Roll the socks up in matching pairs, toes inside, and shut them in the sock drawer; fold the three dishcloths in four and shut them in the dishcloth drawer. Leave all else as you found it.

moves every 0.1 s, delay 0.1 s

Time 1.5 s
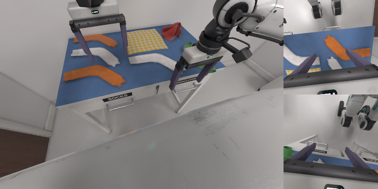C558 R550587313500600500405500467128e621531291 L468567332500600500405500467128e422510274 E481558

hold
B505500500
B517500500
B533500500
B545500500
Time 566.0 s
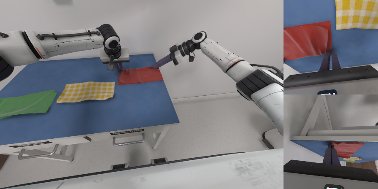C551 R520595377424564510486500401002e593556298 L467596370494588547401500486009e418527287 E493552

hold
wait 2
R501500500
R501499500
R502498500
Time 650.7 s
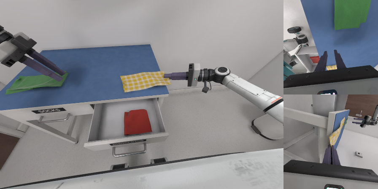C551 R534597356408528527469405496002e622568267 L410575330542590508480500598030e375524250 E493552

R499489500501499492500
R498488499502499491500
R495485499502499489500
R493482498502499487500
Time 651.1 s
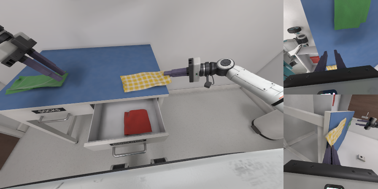C551 R533592355412540527457410493002e624563268 L410575330542590508480500598030e375524250 E493552

R490482497503498486500
R488482497503498485500
R486484497503499484500e495481515
R485485497504499484500e492482517
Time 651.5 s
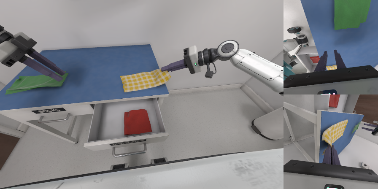C551 R529584354421554527441420489002e623555273 L410575330542591508480500598030e375524250 E493552

R485487497504499484500e489483519
R485488497504499485500
R487489497504499487500
R490492498503499490500
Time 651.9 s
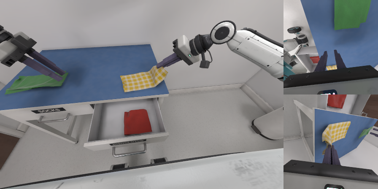C551 R522577353437572531422439482002e619547281 L410575330542591508480500598030e375524250 E493552

R495496499501500495500
hold
L500500500
hold
hold
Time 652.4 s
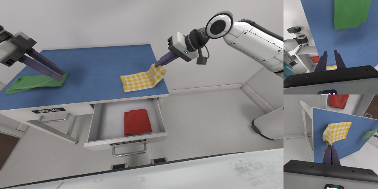C551 R520576352442575532418445482002e615544285 L410575330542590508480500598030e375524250 E493552

R492498498501499495500
R485496497503499489500
R481494496505499485500
R479494496505499484500
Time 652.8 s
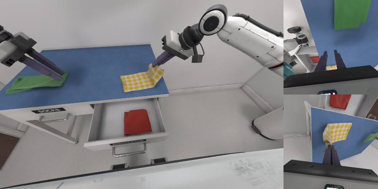C551 R516575352450580534413455479002e612542289 L410575330542590508480500598030e375524250 E493552

R478495496504499484500
R478496496504499485500
R480498496504499486500
R482501496504499488500
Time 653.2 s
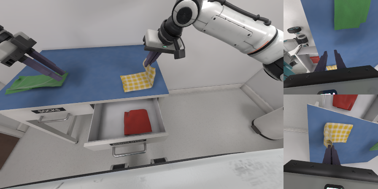C551 R506573350470587539406478475002e597535299 L410575330542591508480500598030e375524250 E493552

R482503496503499489500
R482504496503499489500
R483504496503499489500e470487507
R484505496503499490500
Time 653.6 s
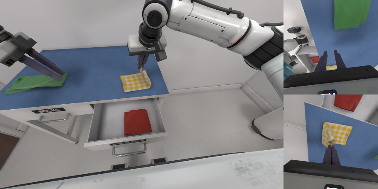C551 R498574348485589543404497473002e582530304 L410575330542591508480500598030e375524250 E493552

R484507496503499491500
R483509496503499492500
R484510497502499492500
R485511497502499493500
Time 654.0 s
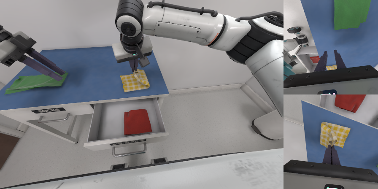C551 R491578346497589546405511472002e569527306 L410575330542591508480500598030e375523250 E493552

R486512497502499494500
R488512497502499494500
R490512498502500495500
R492513498501500496500
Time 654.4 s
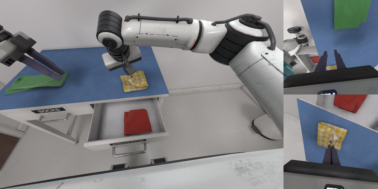C551 R485583345505587549407521471003e558527306 L410575330542591508480500598030e375523250 E493552

R493513498501500497500
R494512498501500497500
R495511498
R496508499501500498500
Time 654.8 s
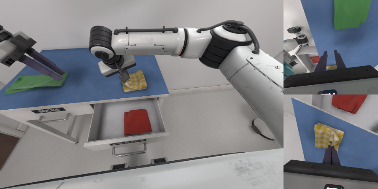C551 R482588344509586550408526472003e551530306 L410575330542590508480500598030e375523250 E493552

R498504500
hold
hold
hold
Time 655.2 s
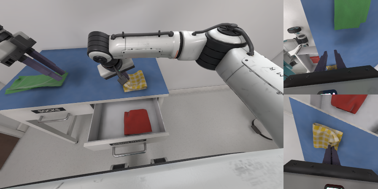C551 R481590344510585551408528472003e549531305 L410575330542590508480500598030e375524250 E493552

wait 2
R500502500499500498500
R500503500499501495500
R499504499500501493500
R499504499500501492500
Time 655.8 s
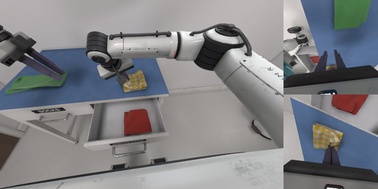C551 R481591344514586550409531472003e547531305 L410575330542590508480500598030e375524250 E493552

R500504500500501493500
R500503500500500495500
R500501499500500497500
hold
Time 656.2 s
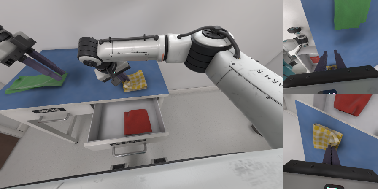C551 R481592344523584550412540473003e540531303 L410575330542590508480500598030e375524250 E493552

R500500500
hold
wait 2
R500500500500500500510
R500500500500500500506
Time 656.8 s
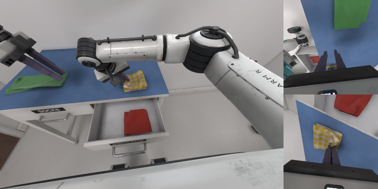C551 R481592344524584550413541473003e540531303 L410575330542590508480500598030e375524250 E493552

hold
hold
hold
hold
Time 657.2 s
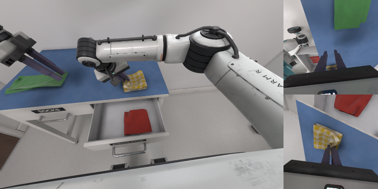C551 R481592344524584550413541473007e540531303 L410575330542590508480500598030e375524250 E493552

R500500500500500500507
hold
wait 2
R499499500
R497499500
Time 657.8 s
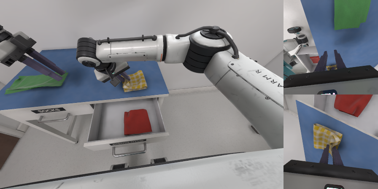C551 R481592344524584550413541473014e540531303 L410575330542590508480500598030e375524250 E493552

R495500499
R493500498
R492500497
R492499497e492496497
